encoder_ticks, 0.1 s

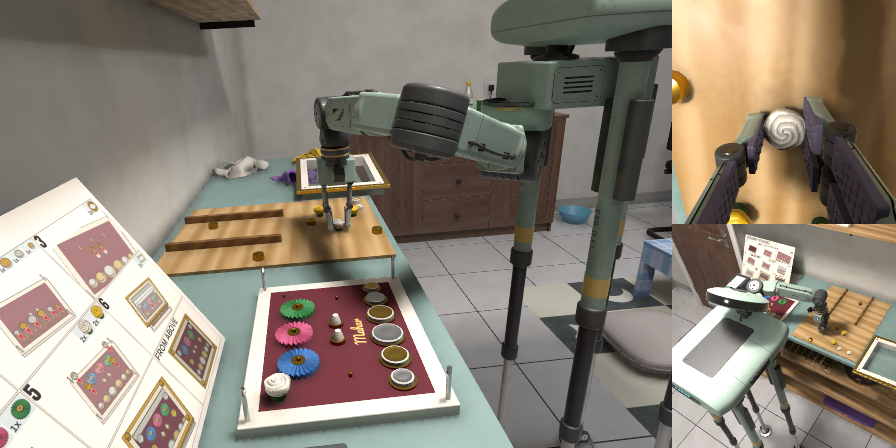R joints -49 107 82 127 -108 -86 12, 583 -107 38, 0 0 -100, 100 0 0, 28. Torso joints 572. Base. Camera 661 844 383, -7 -93 -35, -99 10 -5
1486,3262,2983,3494,820,1069,2185,28,572,0,0,2048

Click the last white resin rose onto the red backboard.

1478,3277,2937,3475,781,1036,2199,0,572,0,0,2048
